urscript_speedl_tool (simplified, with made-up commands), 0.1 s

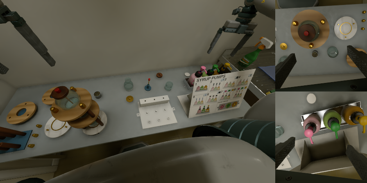R 533 369 559, -3 99 -13, 98 0 -20, 128. L -354 207 247, 0 100 0, -97 0 -26, 128. Base. Head -15 55. Camera 1487, 0 82 57, 100 0 0

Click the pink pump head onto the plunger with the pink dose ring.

halt
